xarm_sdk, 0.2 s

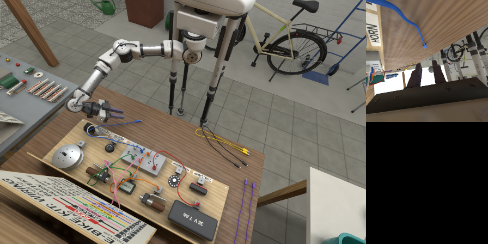R 655 -216 898, -54 61 -58, -75 -66 0, 27. Base. Camera 1041 255 1658, -54 -16 -83, -41 91 9
arm.set_servo_cartesian([654.8, -216.4, 897.7, 179.7, 54.7, -48.9])
arm.set_gripper_position(208)
base.move(0.0, 0.0, 0.0)

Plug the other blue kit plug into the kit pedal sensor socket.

arm.set_servo_cartesian([654.9, -216.3, 873.4, 179.9, 54.5, -48.9])
base.move(0.1, 0.0, 0.0)
